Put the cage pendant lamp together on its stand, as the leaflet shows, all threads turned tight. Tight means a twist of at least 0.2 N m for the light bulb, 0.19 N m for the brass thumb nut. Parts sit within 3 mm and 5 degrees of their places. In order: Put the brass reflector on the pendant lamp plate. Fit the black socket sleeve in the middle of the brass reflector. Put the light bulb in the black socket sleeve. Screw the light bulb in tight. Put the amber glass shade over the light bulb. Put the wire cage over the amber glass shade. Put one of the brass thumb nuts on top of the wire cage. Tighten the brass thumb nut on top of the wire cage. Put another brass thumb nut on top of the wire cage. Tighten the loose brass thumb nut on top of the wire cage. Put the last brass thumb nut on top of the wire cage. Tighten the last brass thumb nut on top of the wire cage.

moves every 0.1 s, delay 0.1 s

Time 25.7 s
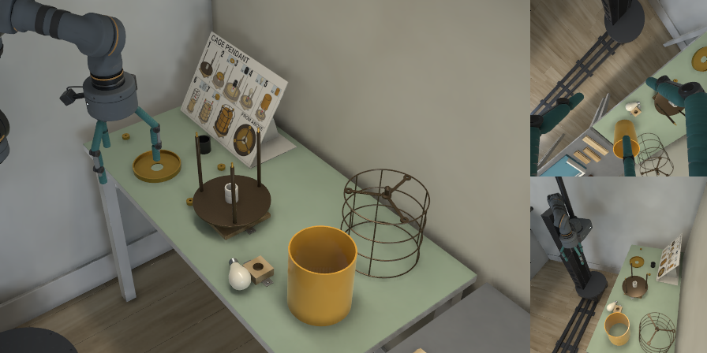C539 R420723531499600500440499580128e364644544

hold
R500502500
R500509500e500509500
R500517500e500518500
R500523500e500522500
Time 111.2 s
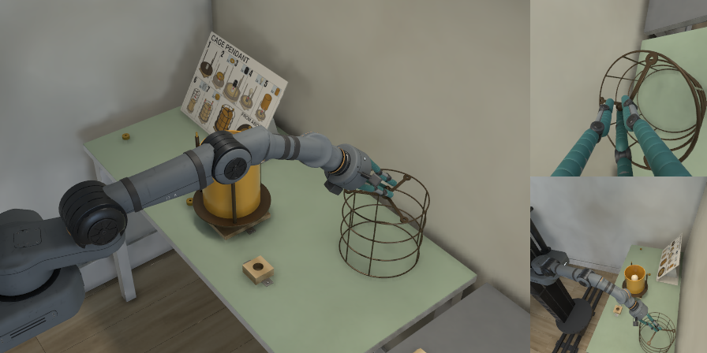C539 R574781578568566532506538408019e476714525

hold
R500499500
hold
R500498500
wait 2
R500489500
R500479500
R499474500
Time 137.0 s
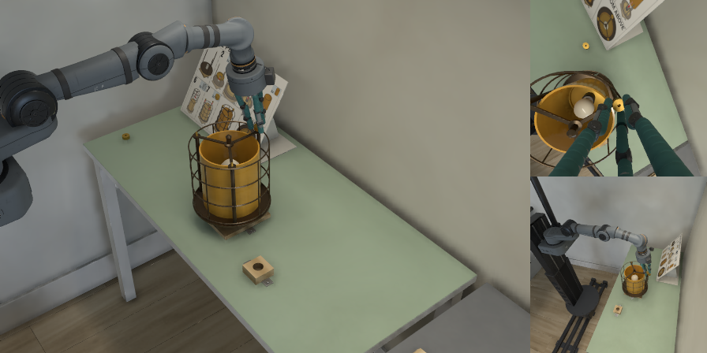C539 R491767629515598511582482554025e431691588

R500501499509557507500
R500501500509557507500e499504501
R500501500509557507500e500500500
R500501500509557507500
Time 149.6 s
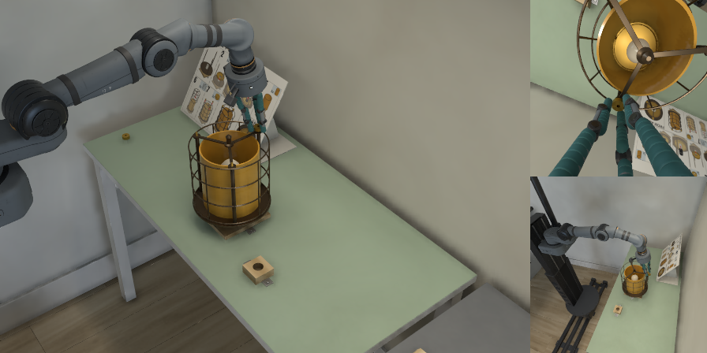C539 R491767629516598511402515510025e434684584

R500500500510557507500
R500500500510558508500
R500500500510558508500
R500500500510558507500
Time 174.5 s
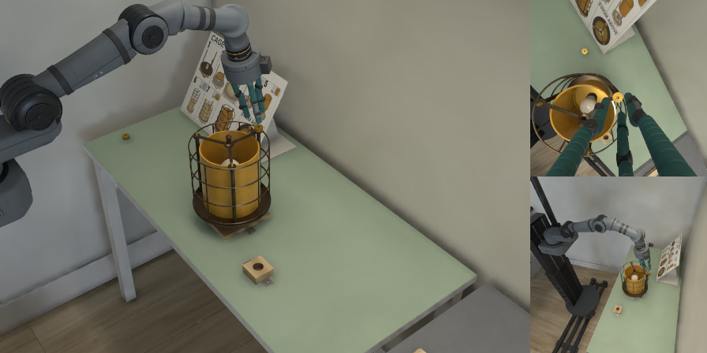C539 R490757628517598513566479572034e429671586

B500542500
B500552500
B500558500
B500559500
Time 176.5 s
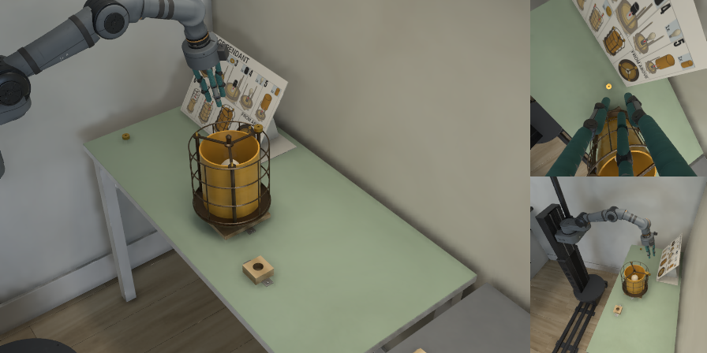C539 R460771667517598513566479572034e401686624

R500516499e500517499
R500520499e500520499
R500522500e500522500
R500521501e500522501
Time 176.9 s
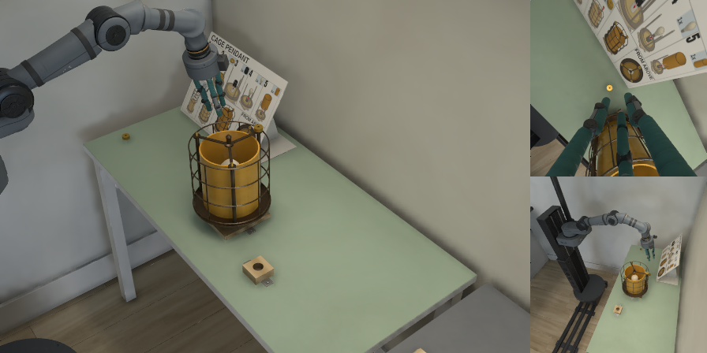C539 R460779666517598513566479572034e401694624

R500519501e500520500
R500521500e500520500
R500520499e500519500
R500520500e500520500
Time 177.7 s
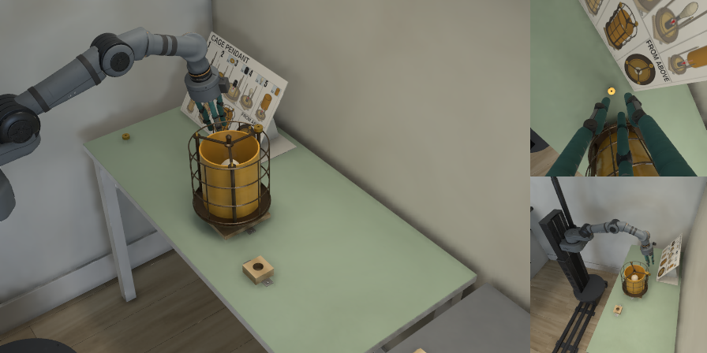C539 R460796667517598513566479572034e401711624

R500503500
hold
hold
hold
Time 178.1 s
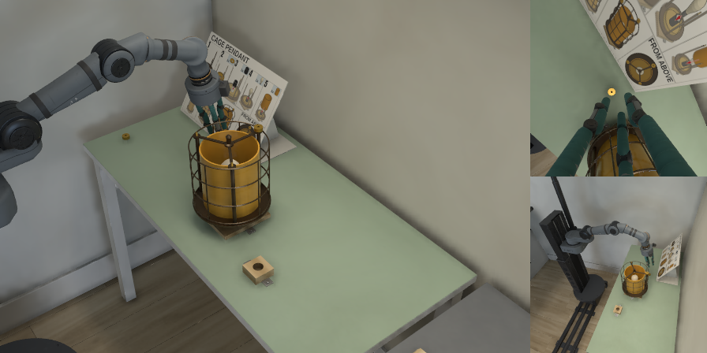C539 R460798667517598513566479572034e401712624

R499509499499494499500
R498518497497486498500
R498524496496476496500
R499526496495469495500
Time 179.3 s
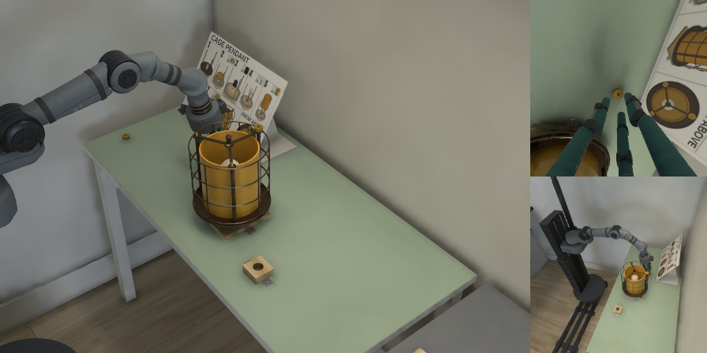C539 R460821664519597513487489599034e404721623

hold
R501501500
hold
hold
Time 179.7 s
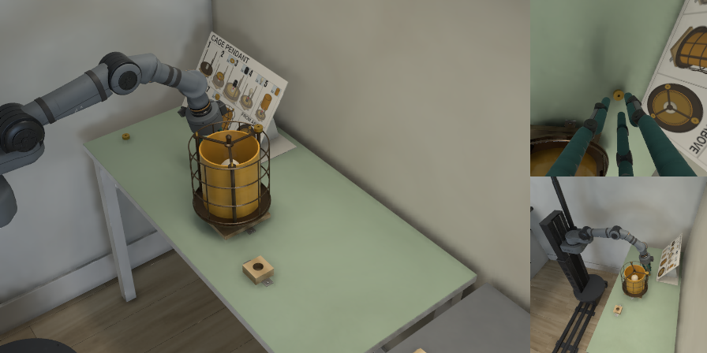C539 R460822664519597513487489599034e404722624

hold
R500503501500498500500
R500506501500496501500
R500506501499495501500
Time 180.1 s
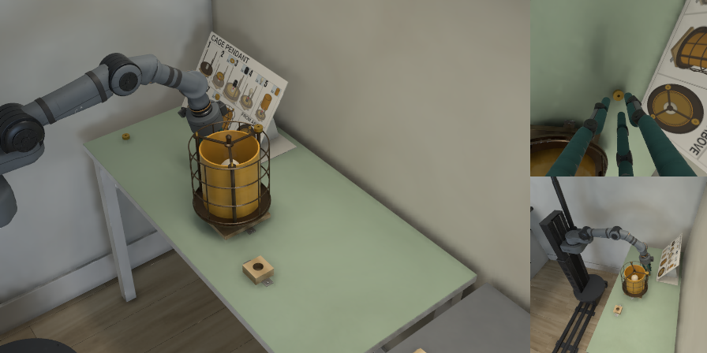C539 R460823664518597513484490598034e404723623

R500504502499495500500
R499504502499495500500
R500504502499495500500
R501508501499496500500
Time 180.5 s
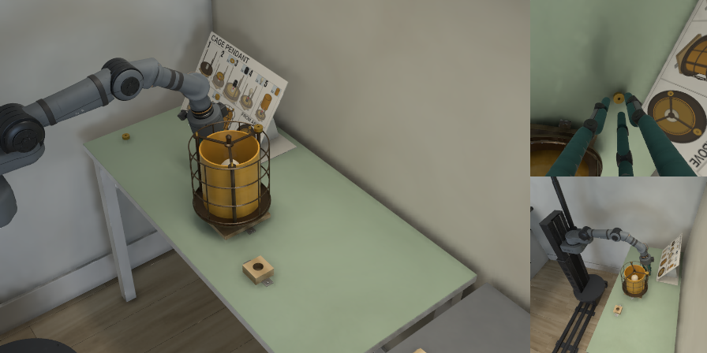C539 R460825665517598513476491597034e405727624

R502512501
R502514502
R502513503500500500495
R502509502
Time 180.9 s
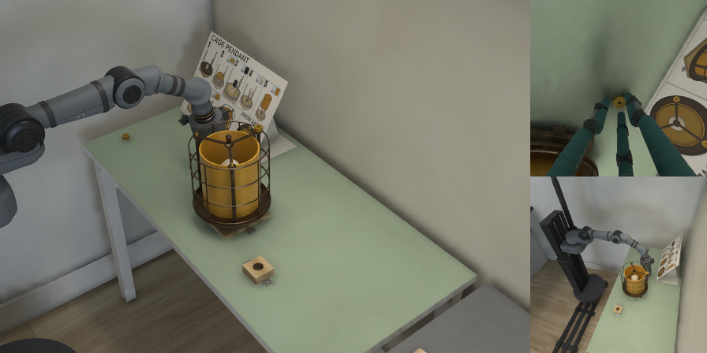C539 R461830666516598513475492597034e405734624

R502504500501500500484
R501501500
hold
hold
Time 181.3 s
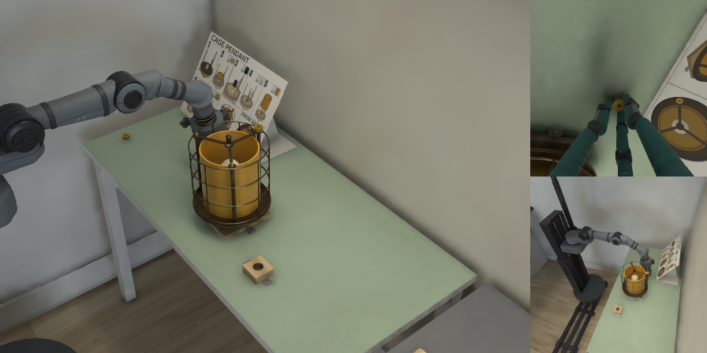C539 R461831666516598513475491596025e405736624

hold
R500500500500500500490
hold
hold
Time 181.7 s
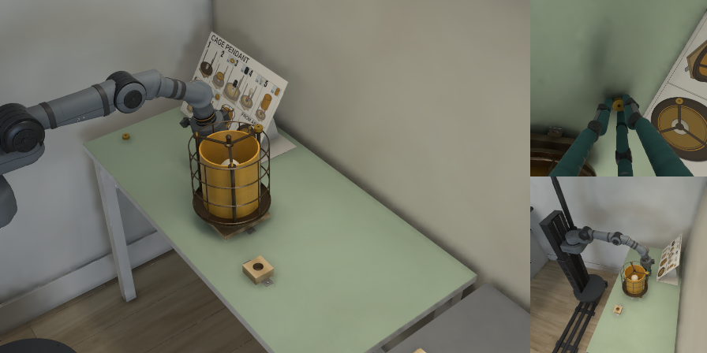C539 R461831666516598513475491596024e405736624

R500490500
R499478500499499500500
R498464499499496500500
R497454498499493500500
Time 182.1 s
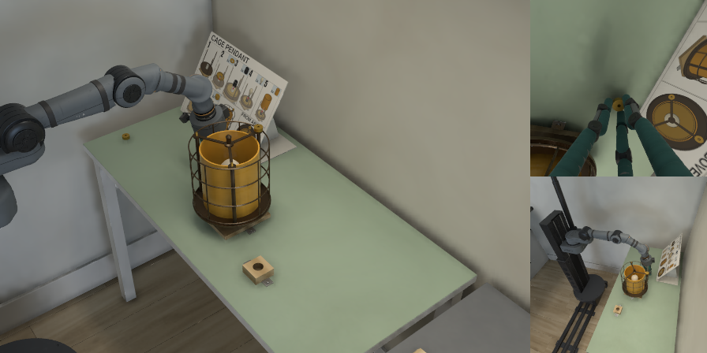C539 R461822666517598513473492596024e405727624

R496446497498487501500
R494443496497482501500
R492442494498479501500
R489443492498478501500
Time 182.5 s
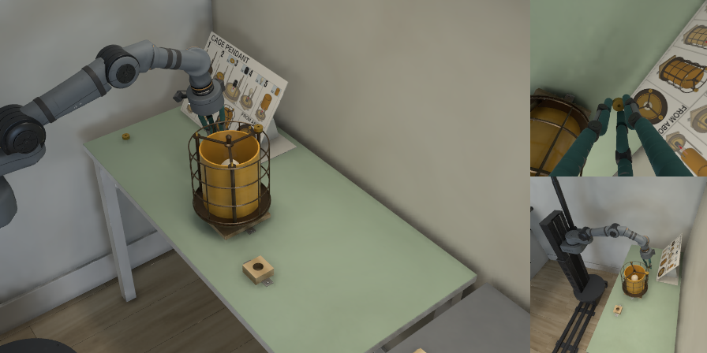C539 R459798665513598515450494587024e403711620

R488443489498478501500
R485445487498478501500
R483447482498478501500
R480450478498478501500
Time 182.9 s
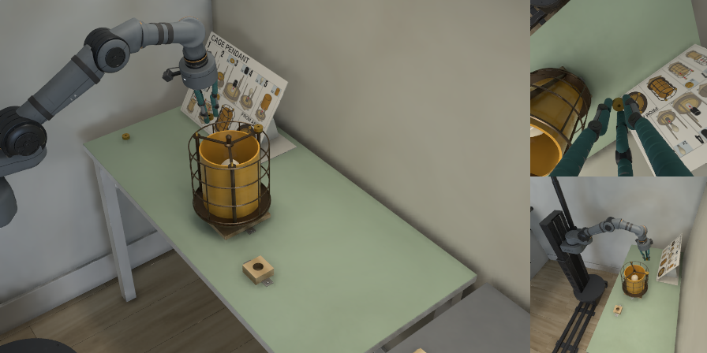C539 R453774659508598516425495566024e399697613

R478454470499478501500
R476461464499478501500
R478472457499479501500
R482482454499480501500
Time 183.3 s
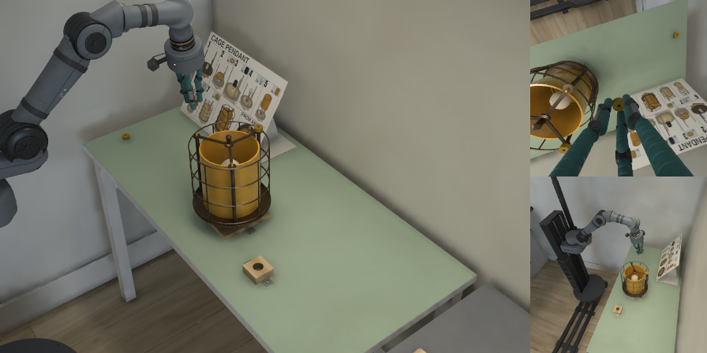C539 R443757645503598517408496539024e392681599

R493492455500482501500
R505498460500486501500
R516501467499490501500
R522500475499494500500
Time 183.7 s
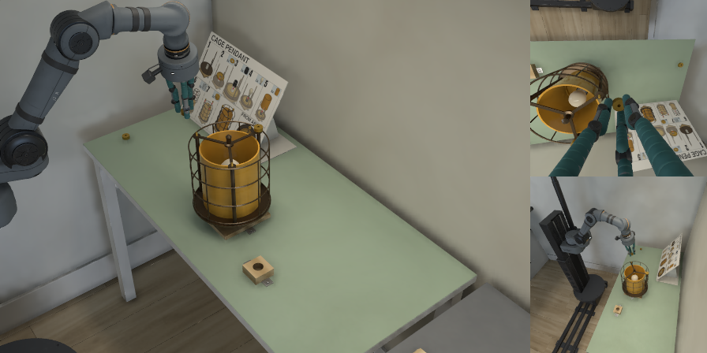C539 R444755628498598518402495518024e393678588

R518501484500497500500
R512501491
R506502496
R502502499
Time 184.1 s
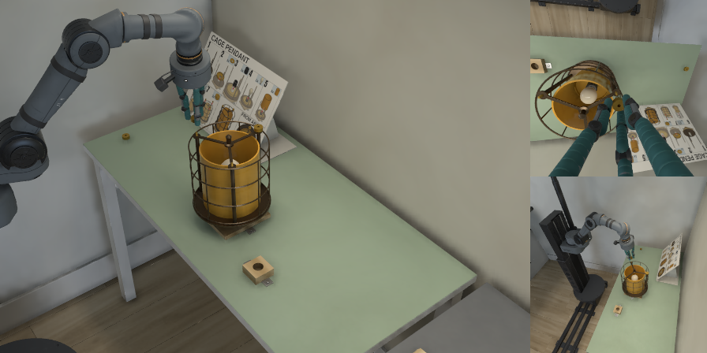C539 R450756623498598518401495516024e398681586

R500503500
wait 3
R500500500
hold
hold
R499508501
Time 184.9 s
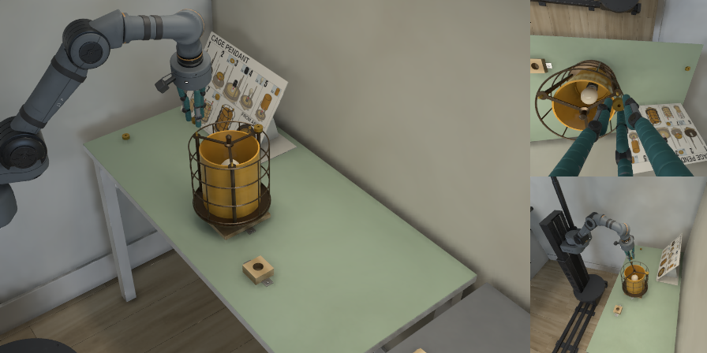C539 R450756623498598518401495516024e398681586

R499516502499500500500
R499518503499500501500
R499517503
R499514501
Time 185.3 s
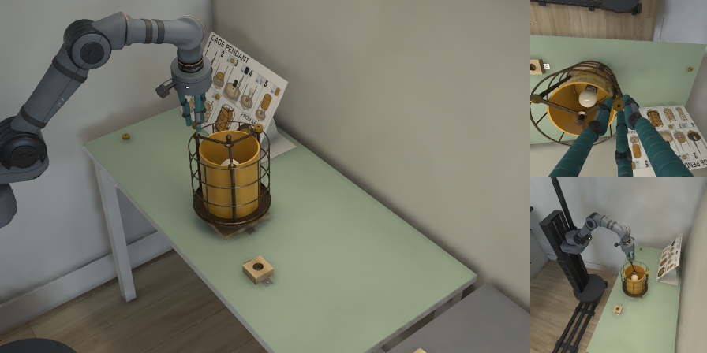C539 R450762624497599517401494516024e399682587

R500510500
R500506500
hold
hold
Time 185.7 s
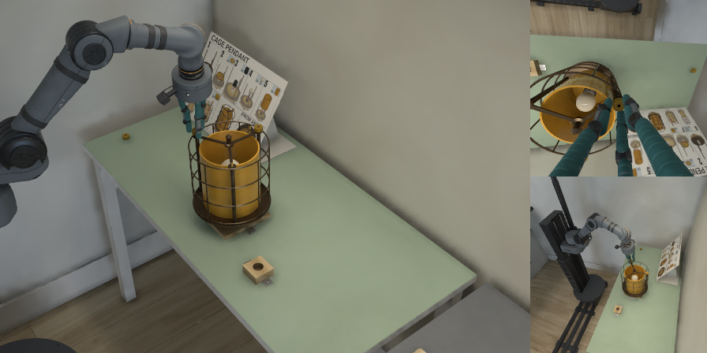C539 R449766624497599517401494516024e399682587

R501501500500500500513
hold
hold
R500500500
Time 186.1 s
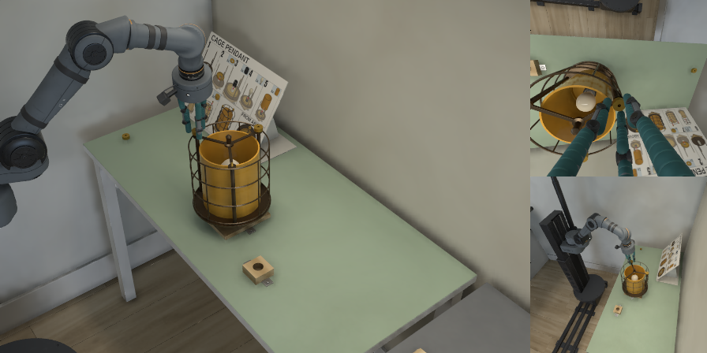C539 R450767624497599517401494516037e399682587

hold
hold
R500500500499499500500
R500500500497494498500
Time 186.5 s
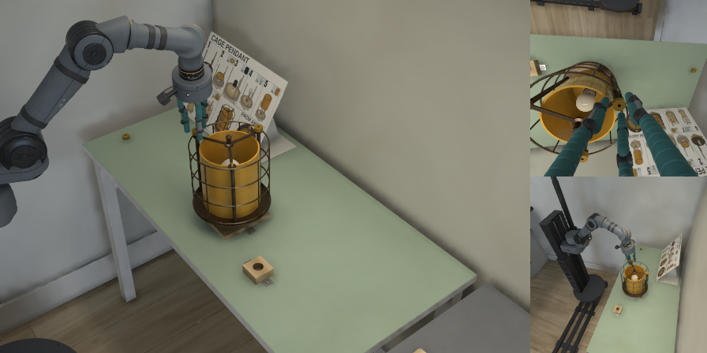C539 R449766624497599516401494515038e399682587

R499501501494487497500
R499500502494477496500
R500500501496468496500
R500500500497463496500
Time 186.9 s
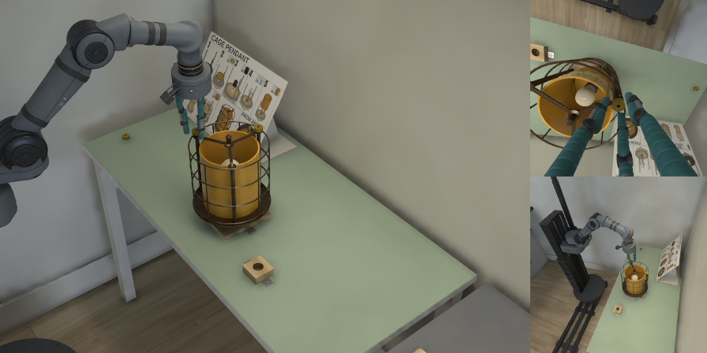C539 R449766624498600508401500483038e399683591

R500501499497462496500
R499501501496462497500
R500500501496461497500
R500500501496461498500
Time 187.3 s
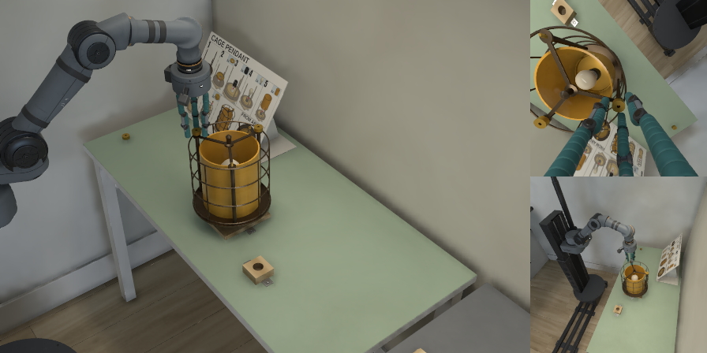C539 R449767624500600503427502431038e399685592

R500500499496463498500
R500500500498466499500
R500501500499472500500
R501501500499481500500
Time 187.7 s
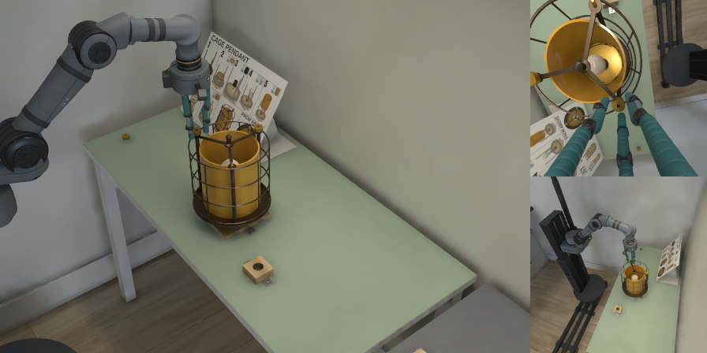C539 R449767624501600500473500404038e399686593

R500500500500489500500
R500500501500495500500
R500500500500498500500
R500500500500499500500
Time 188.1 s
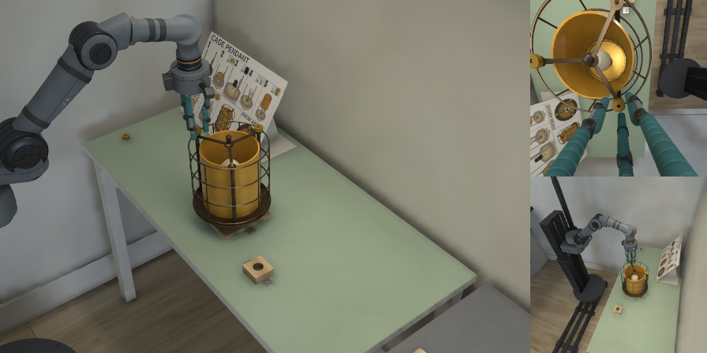C539 R449767624500600500480500402038e399686594

R500500500500499500500
hold
hold
hold
R500499500500497500493
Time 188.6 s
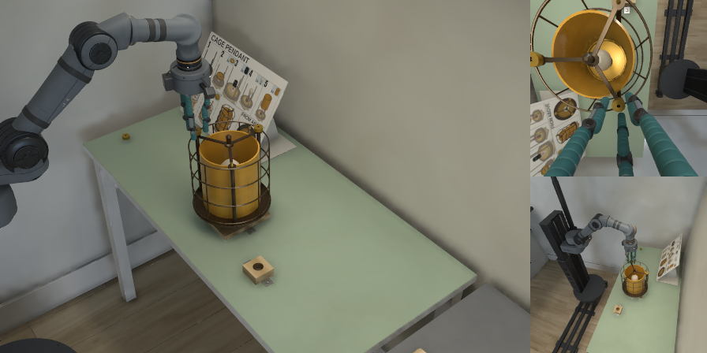C539 R449767624500600500481500402038e399686594

R500499499501495500480
R500500499501496500500
hold
R500500500
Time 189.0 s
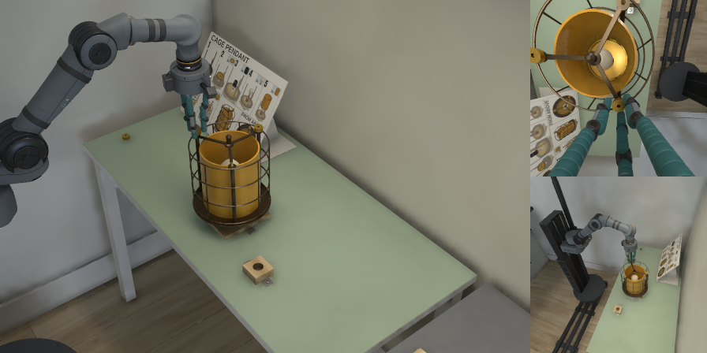C539 R449767624501600501486501401025e399685593

hold
hold
R500500500500504500490
R500500500500525500500
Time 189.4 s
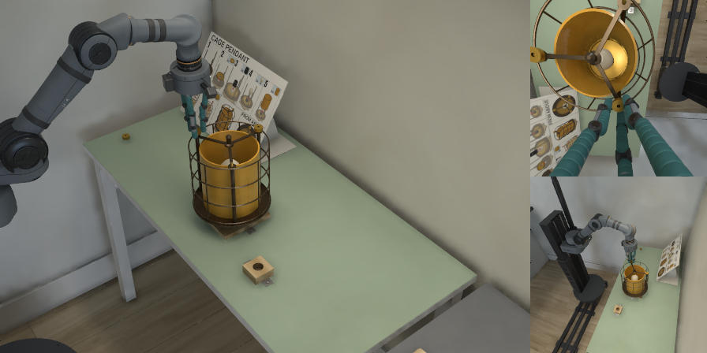C539 R449767624500600501486501401024e399685593

R500500500500547500500
R500500500501557501500
R500500500501559501500
R500500500501560501500
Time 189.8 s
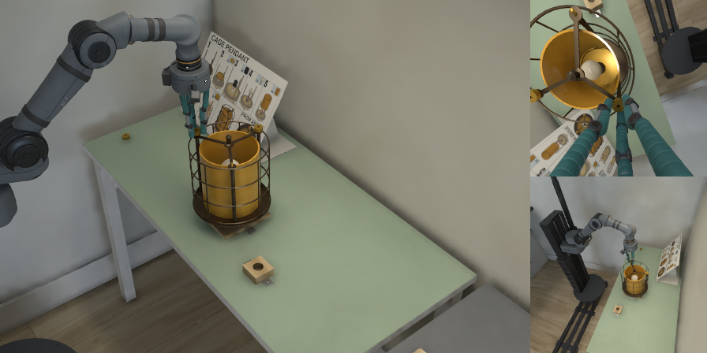C539 R449767624501600500426501433024e398685594

R500500500501560500500e500500500
R500500500501560500500
R500500500502560500500
R500500500502559500500
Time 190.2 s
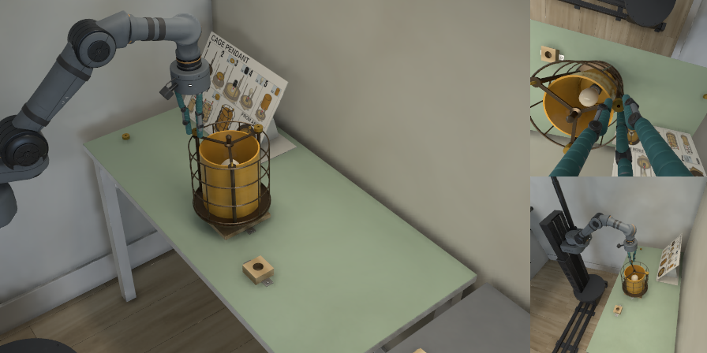C539 R449767624501600500401501516024e398684595

R500500500501559501500
R500500500501560501500
R500500500502560500500
R500500500501559500500
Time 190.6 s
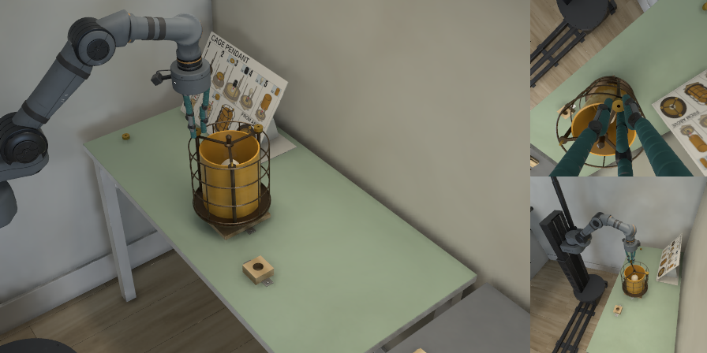C539 R449767624500600500461500592024e397684596

R500500500501560500500
R500500500501560500500
R500500500501559500500
R500500500501559500500
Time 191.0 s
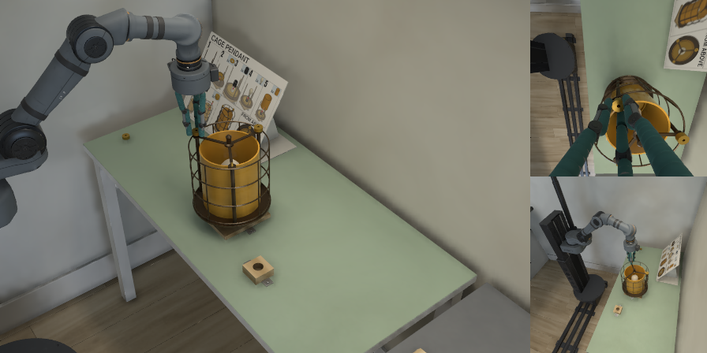C539 R449767624500600500538500593024e396684599

R500500500501559500500
R500500500502560500500
R500500500502560500500
R500500500501560500500
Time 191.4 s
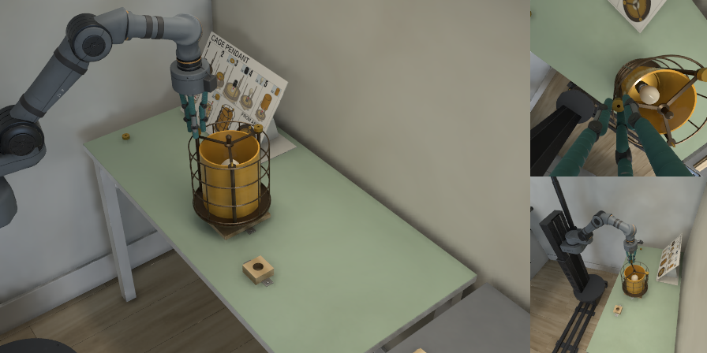C539 R449767624501600500596499528024e395684600

R500500500501559500500
R500500500501559500500
R500500500501560501500
R500500499501560501500
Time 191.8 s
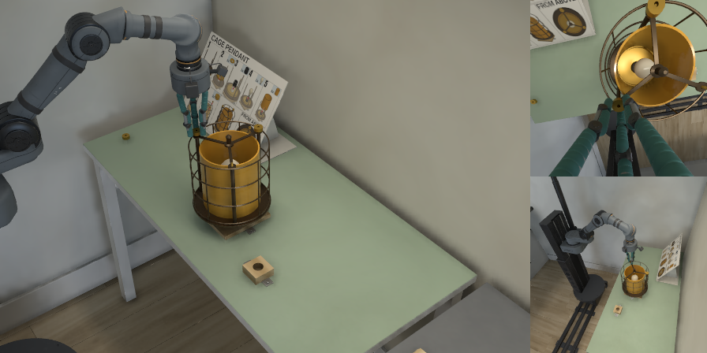C539 R449767624501600500582499443024e394685603

R500500499501555500500
R500500499501535500500
R500500499500513500500
hold
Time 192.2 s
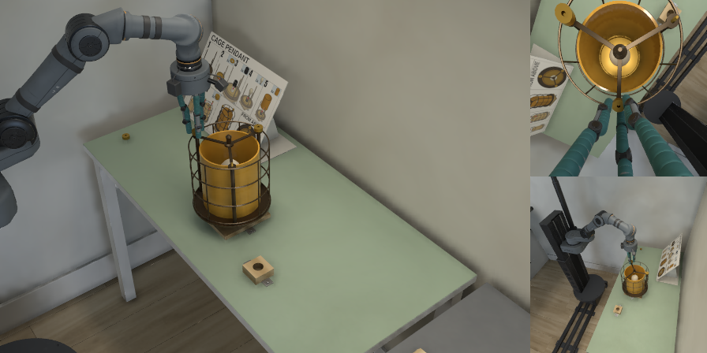C539 R449767624500600500531500405024e394686604

hold
R500500499500500500510
R500500499500500500507
hold
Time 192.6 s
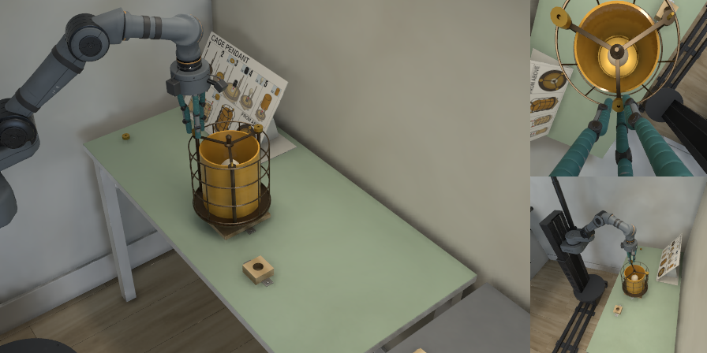C539 R449767624500600500530500405028e394686604

hold
R500500501500495500500
R500500501500475500500
R501500500499453500500
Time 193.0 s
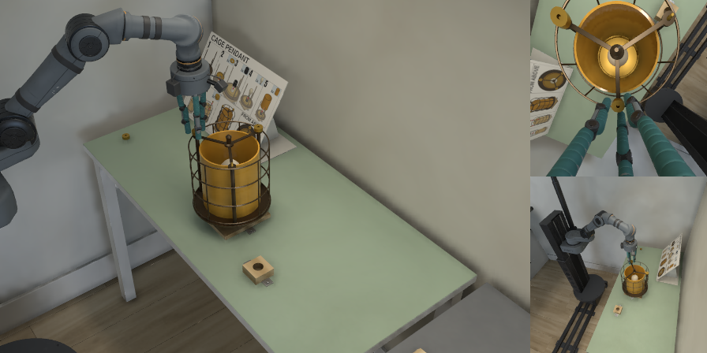C539 R449767624500600500538500407031e394686604

R500500500499443499500
R500500500499442499500
R499500501499442500500
R500500501499441500500
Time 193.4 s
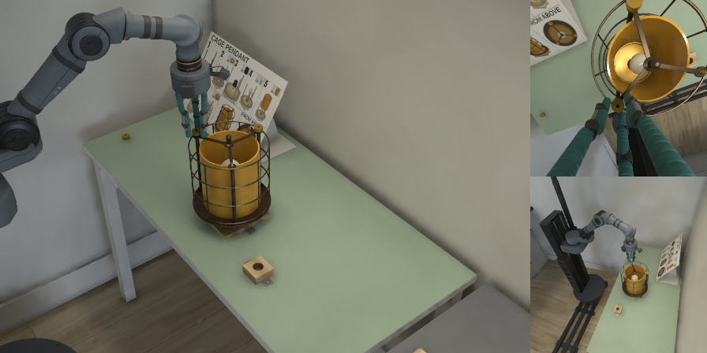C539 R449767624501600500594499466031e395684602

R501500500500441500500
R500500500500441500500
R499500500499441500500
R499500500499442500500
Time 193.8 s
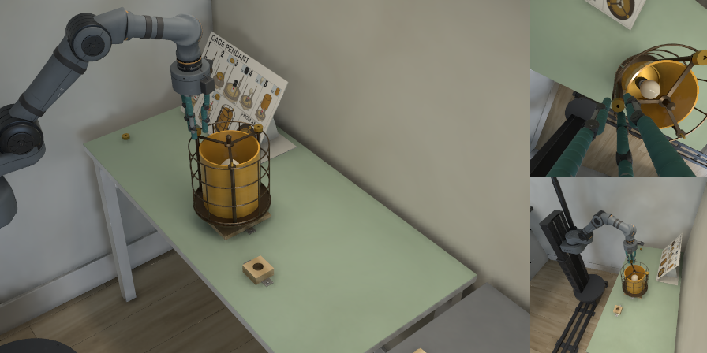C539 R449767624501600500586499552031e396684600

R500500500499441500500
R501500500500441500500
R500500500500441500500
R500500500499441500500
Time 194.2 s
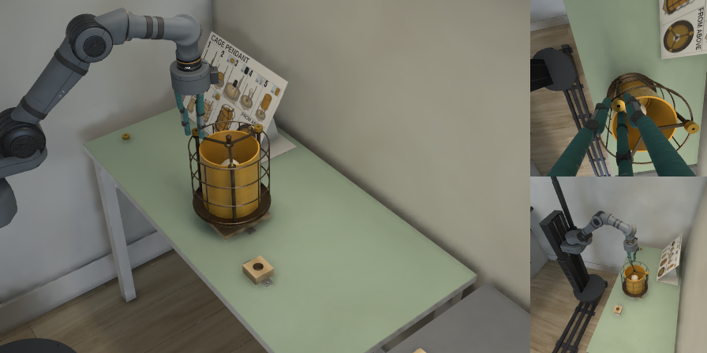C539 R449767624501600500514499599031e397684597

R500500500499442500500
R500500500499441500500
R500500500499441500500
R500500500499441500500
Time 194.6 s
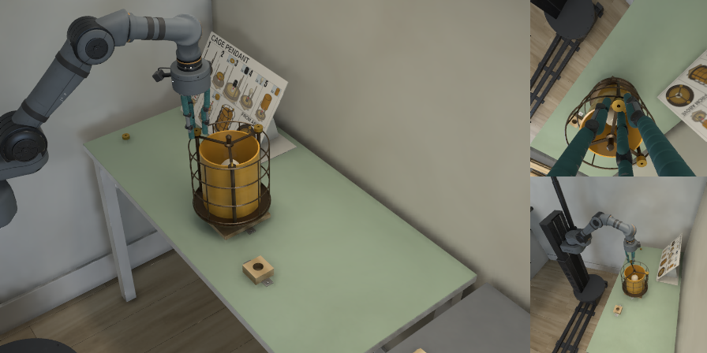C539 R449767624500600500425500566031e398684596

R500500500500441500500
R500500500500441500500
R500500500499442499500
R500500500499442499500
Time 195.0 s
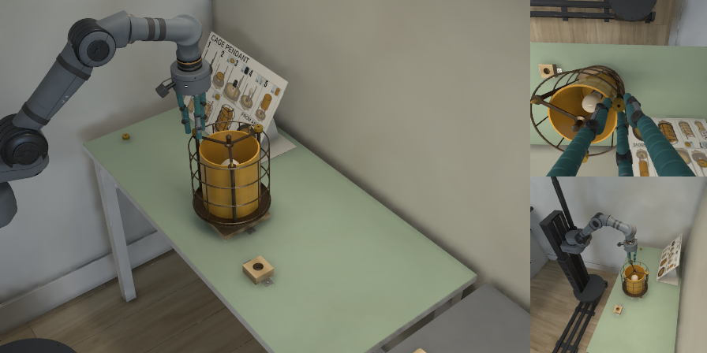C539 R449767624500600500400500494031e398685594

R500500500499441500500
R500500500499441500500
R500500500499441500500
R500500500499445500487
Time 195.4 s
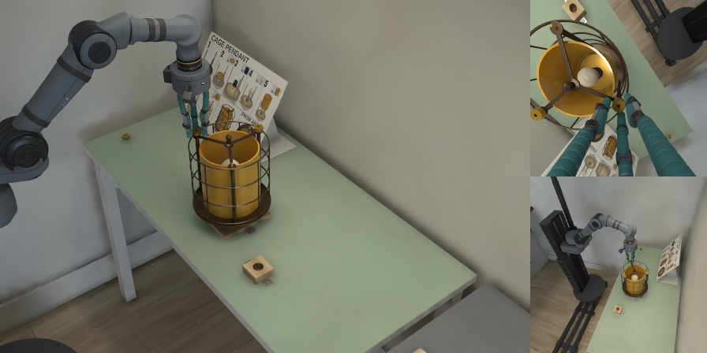C539 R449767624501600500441500419031e399686593

R500500500500466500500
R500500500500488500500
hold
hold
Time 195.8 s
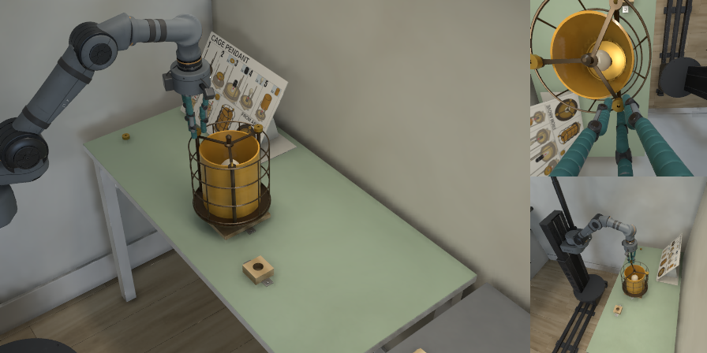C539 R449767624500600500480500402024e399686593

hold
R500500500500504500490
R500500500500525500500
R500500500501547500500
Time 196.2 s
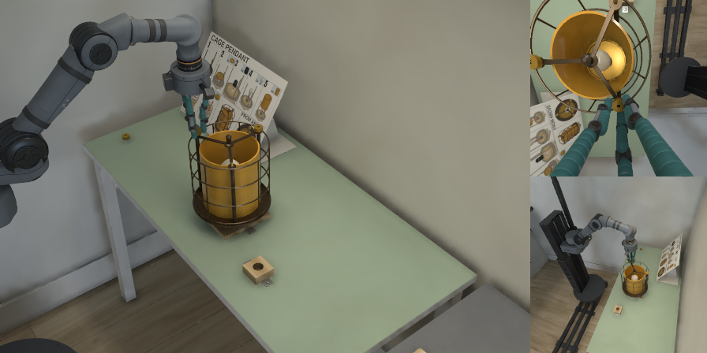C539 R449767624500600500473500404024e399686593

R500500500501557500500
R500500500501559500500
R500500500501560500500
R500500500502560500500e500499499
